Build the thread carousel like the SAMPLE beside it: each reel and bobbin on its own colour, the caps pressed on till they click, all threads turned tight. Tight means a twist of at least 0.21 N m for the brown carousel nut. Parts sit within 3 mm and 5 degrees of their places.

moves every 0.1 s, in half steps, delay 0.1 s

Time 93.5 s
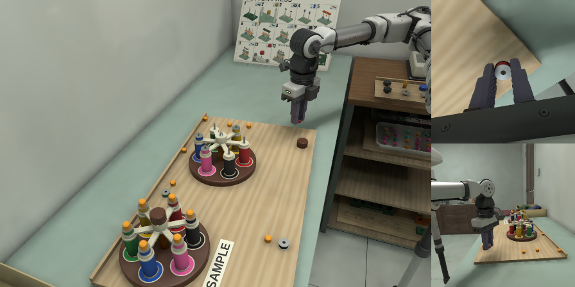C536 R557629454500600500578500562020e642573483

R432436440
R422456433
R418478430
R415492427
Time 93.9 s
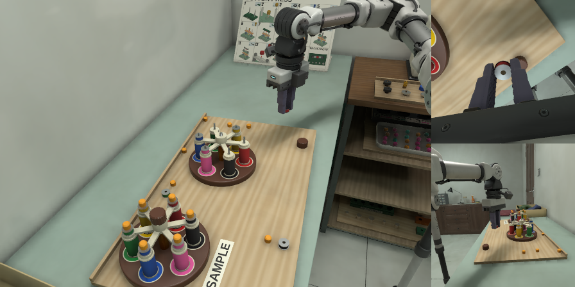C536 R543615442500600500578500562020e623563483

R413500425
R413500427
R422502433
R434504443
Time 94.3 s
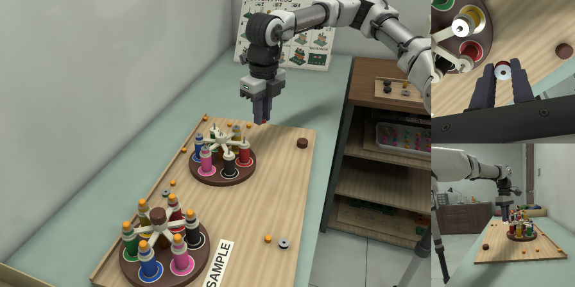C536 R525614426501600500578499562020e598560479

R456506463
R479508484
hold
R500502500498500502500
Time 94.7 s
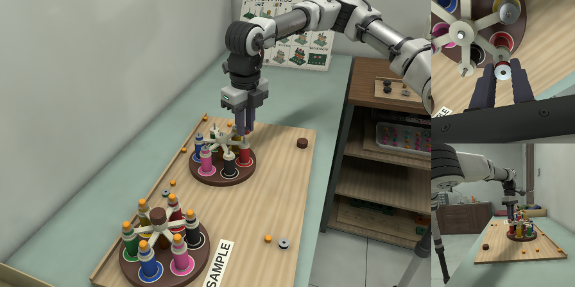C536 R515615418501600500578500562020e586560474

hold
hold
hold
R498504500
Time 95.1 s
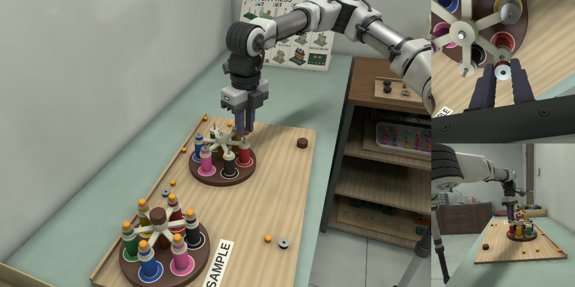C536 R515615418500600499578501562020e586560475

R498506500
R498512500
R498516500
R498518500
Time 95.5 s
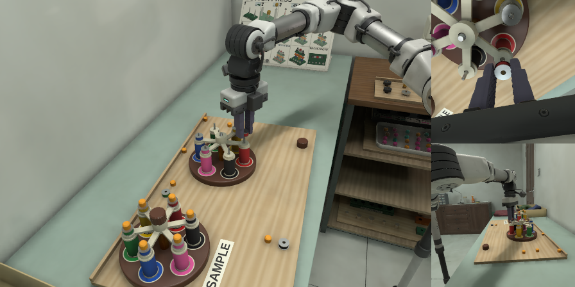C536 R515617418500600499578501562020e586561475

R500518500
R500518500
R500518500
R500514500
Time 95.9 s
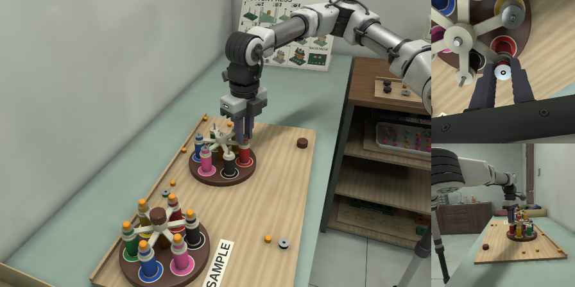C536 R515621418500600499578501562020e586563475

R500510500502500500514
hold
R500502500500500500500
hold
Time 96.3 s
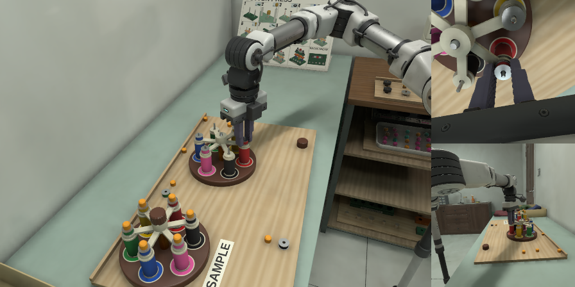C536 R515623418500600500578500562020e585563475

hold
hold
hold
hold
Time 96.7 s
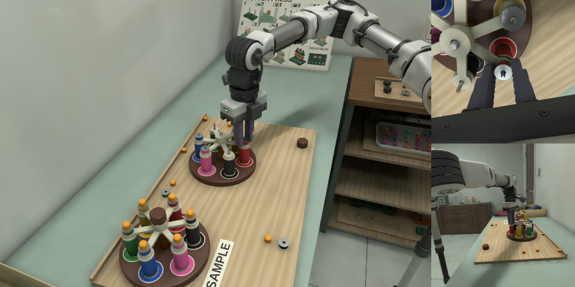C536 R515623418500600499578500562029e585563475

hold
hold
R500486500
R501470496500500500503
R503462485
